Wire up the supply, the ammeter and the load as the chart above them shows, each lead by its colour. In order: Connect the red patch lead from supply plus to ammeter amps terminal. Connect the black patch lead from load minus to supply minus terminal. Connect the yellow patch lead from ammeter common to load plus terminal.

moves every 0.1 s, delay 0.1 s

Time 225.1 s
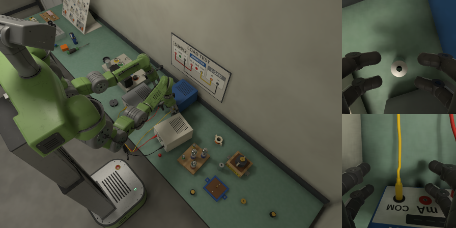C556 R498796458509599491432513573079t518453647i518548647m482547647r482453647e455724396 L477789511532594513539500408043t518530630i518470630m482470630r482530630e398723452

R500455490505488499500
R503459480510479497500
R505469469515475494500e482526450 Le502498501
R507479461518475490500
R508486454515474486500
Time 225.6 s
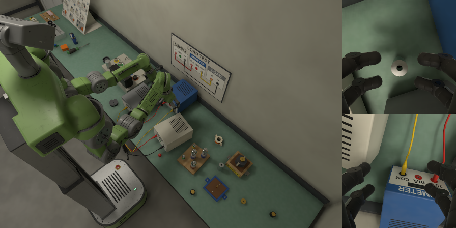C556 R499775451515599508416508553077t518454647i518547647m482547647r482454647e449727381 L477789511532594513539500408043t518530630i518470630m482470630r482530630e398722452

R509489451509474483500
R510493450500474485500
R511495450491474489500
R511496451485473497500
R512497453483473506500
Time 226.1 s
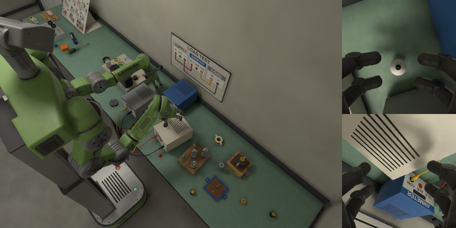C556 R504769426527592529404526509077t518454647i518547647m482547647r482454647e436737356 L477788510532594513539500408043t518530630i518470630m482470630r482530630e398722453

R512498454485473513500
R512499454488473516500
R512499451493474514500
R511501450497477510500
R508507454499486505500e507491492
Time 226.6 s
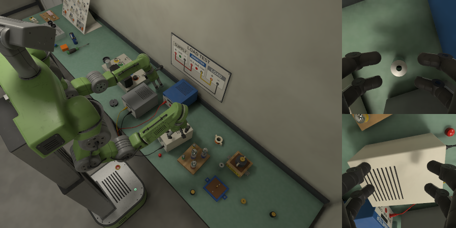C556 R510768400497599514410504456077t518454647i518547647m482546647r482454647e446730358 L477789511532594513539500408043t518530630i518470630m482470630r482530630e398722452

R505514463e498497491 Le501502501
R501520479e495507494 Le501503501
R498522493
R498514500
R499505501500500499500
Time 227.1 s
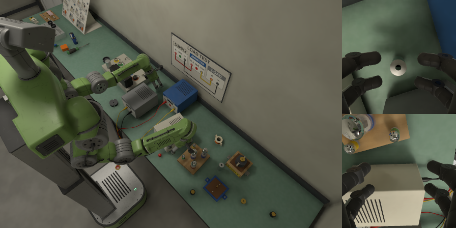C556 R512776385491599513416499445077t518454647i518547647m482546647r482454647e446730354 L477788510532594513539500408043t518530630i518470630m482470630r482530630e398723452

hold
hold
hold
L499499499
hold
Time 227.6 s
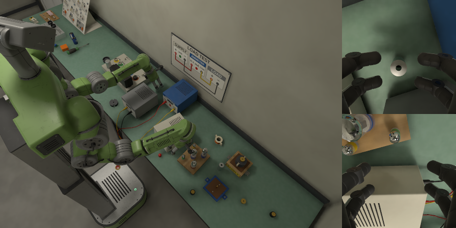C556 R512778385492599513416500445077t518454647i518547647m482546647r482454647e445731354 L477788510532594513539500408043t518530630i518470630m482470630r482530630e398723452

R498499500
hold
hold
hold
R501509501
R503520503
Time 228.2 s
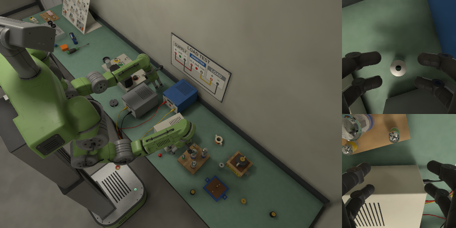C556 R512778385492599513416500445077t518454647i518547647m482546647r482454647e445731354 L477789510532594513539500408043t518530630i518470630m482470630r482530630e398723452

R501528504
R498531504
R496531504
R496528504
R496521503
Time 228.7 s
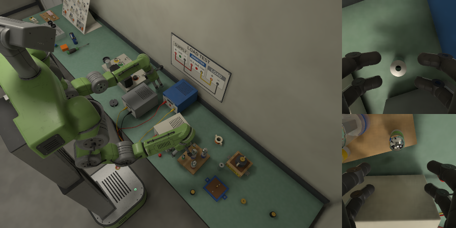C556 R513792387491599513416500445077t518454647i518547647m482546647r482454647e445737354 L477789510532594513539500408043t518530630i518470630m482470630r482530630e398723452

R496514503
R495507505
R494502508
R493499509
R493499509
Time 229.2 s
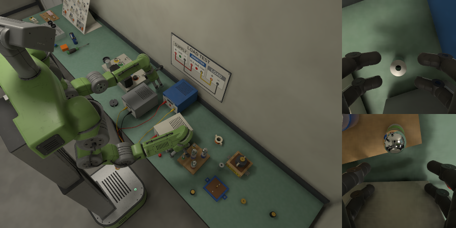C556 R510800390491599513416500445077t518454647i518547647m482546647r482454647e443740354 L477788510532594513539500408043t518530630i518470630m482470630r482530630e398723452

R492499511
R490499515
R487499518r500501499
R486499521
R484499524502500501500
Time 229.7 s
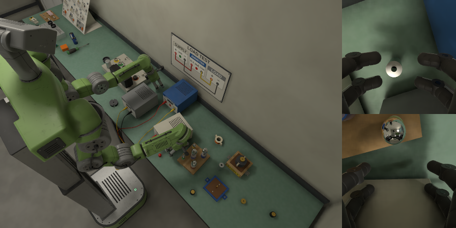C556 R509800391493599511416500446077t518454647i518547647m482546646r482453647e442740354 L479788509531594514538501408043t518530630i518470630m482470630r482530630e399723452

R484499525
R485499523m500499500
R488499520
R493499513r500500501
R498499506m500498501
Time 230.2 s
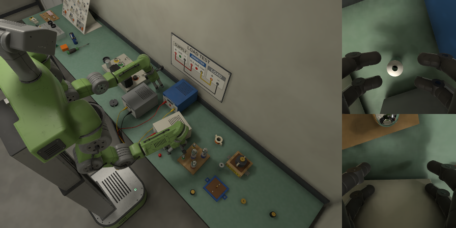C556 R507800394493599510414499449077t518454647i518547647m482547646r482455646e441740355 L478788509531594514538500408043t518530630i518470630m482470630r482530630e398723453

R502499499m500497501
R505499493r500498501
R504499493
Rm500500499r500498500
hold
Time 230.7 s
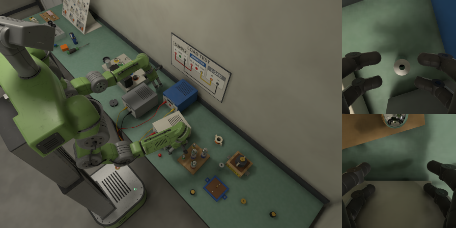C556 R508799394492599513416500446077t518454647i518547647m482545647r482454647e443740355 L476789511532594513539500408043t518530630i518470630m482470630r482530630e398723453

hold
R499499499m500501500
R499499500
R500493500500501500500 L500506501
R501482498499502501500 L502516501
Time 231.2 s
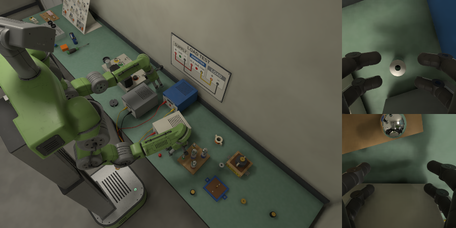C556 R509800393491599513416500446077t518454647i518547647m482546646r482454647e443740355 L477788510532594513539500408043t518530630i518470630m482470630r482530630e398723452

R501472496499503501500 L503520501
R502464496500502501500 L504517502
R502459496499505499500 L504514501
R500456497499511495500 L503510500
R499456497499517490500 L501506500
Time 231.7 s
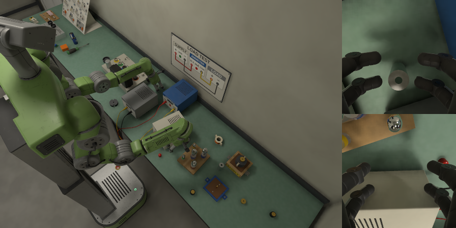C556 R510784391492599512413499451077t518454647i518547647m482546646r482454647e444734355 L480798511531594513539500408043t518530630i518470630m482470630r482530630e401724455

R499456497499521487500
R500457495498522490500
R502459490497522499500
R504473487497520504500
R505495485497518504500
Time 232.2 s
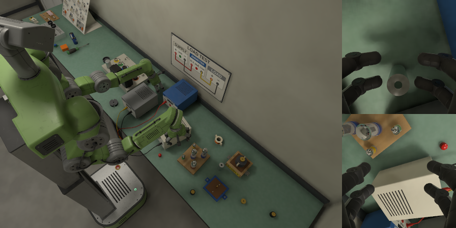C556 R511760388512599508402513486077t518454647i518547647m482546646r482454647e438726353 L480799511532594513539500408043t518530630i518470630m482470630r482530630e402724455

R503506487498513502500
R500504493
R498501498500501500500
hold
hold
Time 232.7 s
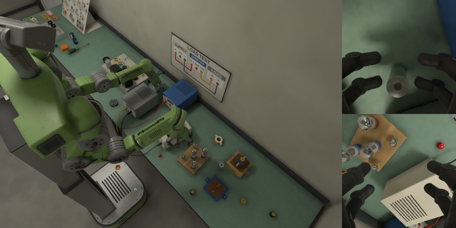C556 R513760384509600504400509504077t518454647i518547647m482546646r482454647e440723353 L480799511532594513539500408043t518530630i518470630m482470630r482530630e402724455

hold
hold
R500500500
hold
hold
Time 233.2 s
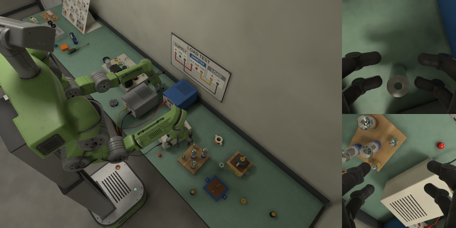C556 R513760384509600504400509504077t518454647i518547647m482546646r482454647e440723353 L480799511532594513539500408043t518530630i518470630m482470630r482530630e402724455

hold
Lt500494500i500505500m500505500r500495500
Lt500488500i500511500m500511500r500489500
Lt500492500i500508500m500509500r500492500
Lt500500499i500503499m500502499r500497499
Lt500504500i500501500m500501500r500499500
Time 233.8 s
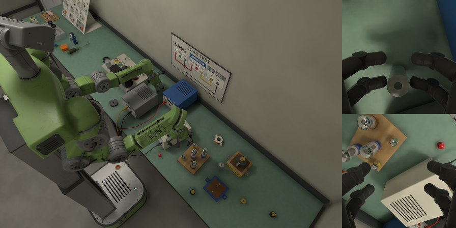C556 R513760384509600504400509504077t518454647i518547647m482546646r482454647e440723353 L480799511532594513539500408026t518520630i518478630m482478630r482522630e402724455

Lt500500501i500503500m500500501r500497500
Lt500497501m500499501
Lt500497500i500500501m500501500r500499500
Lt500498498i500503498m500506498r500496498
Lt500495497i500508496m500511496r500491496
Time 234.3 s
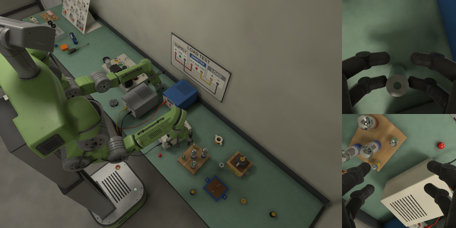C556 R513760384509600504400509504077t518454647i518547647m482546646r482454647e440723353 L480799511532594513539500408024t518521631i518481630m482477631r482520630e402724455

Lt500494496i500511494m500513494r500488494
Li500508496
Lt500498500i500504499
hold
Lt500504504i500491506m500502501r500499501
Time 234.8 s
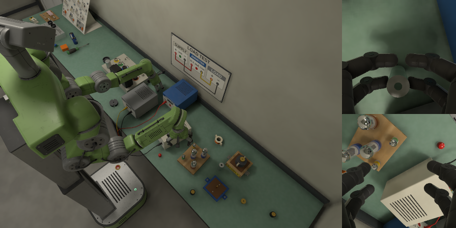C556 R513760384509600504400509504077t518454647i518547647m482546646r482454647e440723353 L480799511532594513539500408007t518514627i518491625m482480630r482519630e402724455

Li500491505m500503501
Lt500503502
Lm500504500
Lm500505499r500497500
hold
L499498500m500505498r500496499
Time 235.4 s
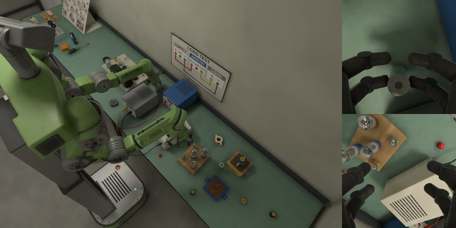C556 R513760384509600504400509504077t518454647i518547647m482546646r482454647e440723353 L480799511532594513539500408020t518518631i518483630m482480632r482520632e402724455

L499489500m500505498r500495498
L499478499
L499466499m500506498r500494498
L499459499
L499453498m500506497r500493497
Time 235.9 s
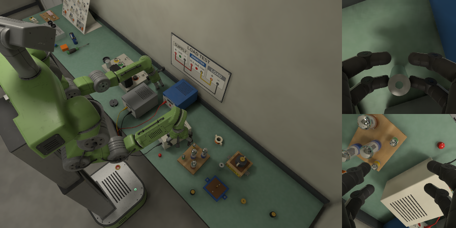C556 R513760384509600503400509504077t518454647i518547647m482546646r482454647e440723353 L480791511532594513539500408020t518518631i518483630m482480632r482521632e401722454

L497452493
L494457481m500507497
Re501499501 L490464469r500492497e488499482
L487474460m500507497
L486483454r500491496
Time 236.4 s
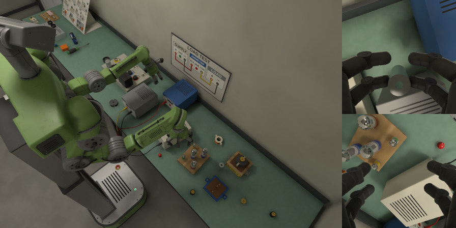C556 R513760384509600503400509504077t518454647i518547647m482546646r482454647e440723353 L478768504532594514539500408020t518518631i518483630m482481631r482520632e397717448

L485489452m500508496
L485493452
L485497451r500491496
L485499451
L484500451r500490495
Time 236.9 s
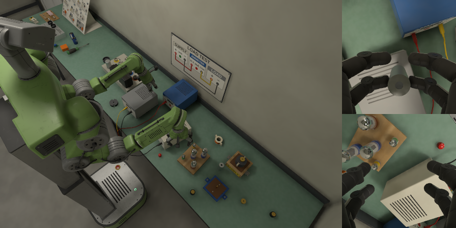C556 R513760384509600504400509504077t518454647i518547647m482546646r482454647e440723353 L470762479532594514539501408020t518518631i518483630m482481631r482520631e384720434

L484500451m500509496
L484502451
L485503451
L485506451m500509495r500490495
L485509451m500510495r500489495
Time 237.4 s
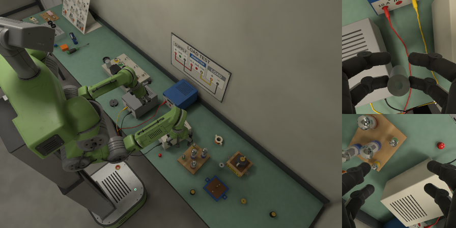C556 R513760384509600504400509504077t518454647i518547647m482546646r482454647e440723353 L463762453532594514539501408020t518518631i518483630m482480631r482519631e370720424

L485514453
L486520456
L488530465
L491539475m500511495
L495544486
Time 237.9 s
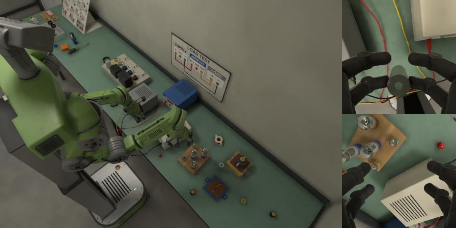C556 R513760384509600504400509504077t518454647i518547647m482546646r482454647e440723353 L456772429532594514539501408020t518518631i518482630m482480631r482519630e359722421

L498545495r500488495
L499541500
L499535501m500512495
L499526500
L499518500
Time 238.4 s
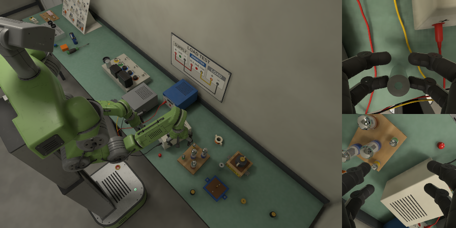C556 R513760384509600504400509504077t518454647i518547647m482546646r482454647e440723353 L455795426531594513539500408020t518518631i518482630m482480631r482519630e358729421

L499509500r500488495
Lm500513494
Lr500487495
hold
Lt500503500i500496500m500510495r500490496
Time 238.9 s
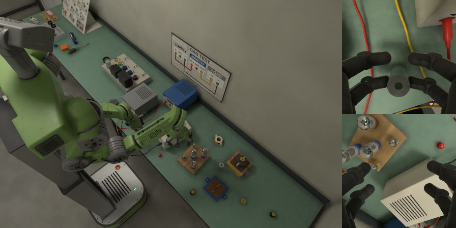C556 R513760384509600504400509504077t518454647i518547647m482546646r482454647e440723353 L455799426532594513539500408020t518518631i518482630m482480631r482519630e359730421

Lt500509500i500491500m500503496r500497497
Lt500512500i500487500m500498496r500503497
Li500490500m500496497r500505497
Lm500495499r500506499
Lm500493501r500507501
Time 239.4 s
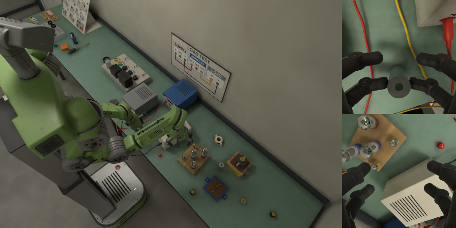C556 R513760384509600504400509504077t518454647i518547647m482546646r482454647e440723353 L455800426532594513539500408042t518530631i518471631m482478627r482522628e359730421

L499498499m500493503r500507502
L497493499r500505502
L495486498m500497502
L494477497
L493472497e493494501
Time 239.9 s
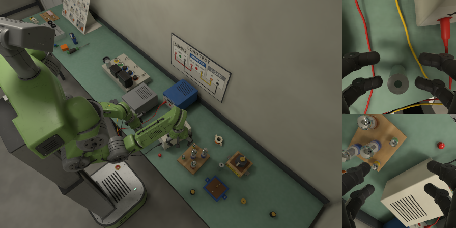C556 R513760384509600504400509504077t518454647i518547647m482546646r482454647e440723353 L454797425532594513539500408046t518531631i518469631m482470630r482530630e357729421

L493470497e494499501
L494469498500501501500
L499466501499502505500
L503465506498504509500
L504464516498508510500
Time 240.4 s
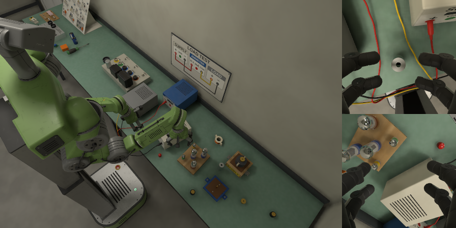C556 R513760384509600504400509504077t518454647i518547647m482546646r482454647e440723354 L451780425530595512537500407046t518531631i518469631m482470631r482530630e356726422

L502463526497511510500
L498468535499512508500
L494476541501512507500
L491483542501511509500
L490488539500510509500
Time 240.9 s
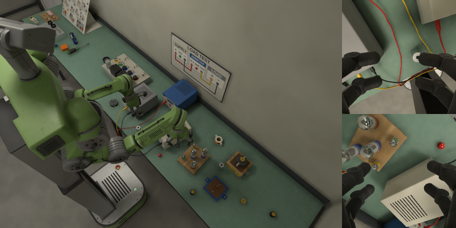C556 R513760384509600504400509504077t518454647i518547647m482546646r482454647e440723353 L451763440516599505518503402046t518531631i518469631m482470631r482530630e368721422

L490491533500508505500
L490493525500506500500
L493496513
L496499504501501500500
hold
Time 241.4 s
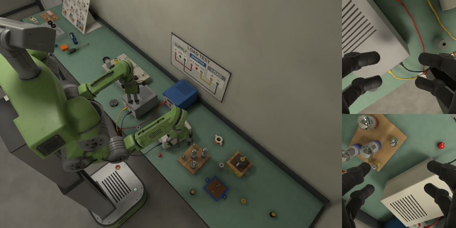C556 R513760384509600504400509504077t518454647i518547647m482546646r482454647e440723353 L447759455510599503505503400046t518531631i518469631m482469631r482530630e372720426

hold
hold
hold
L499499499
hold
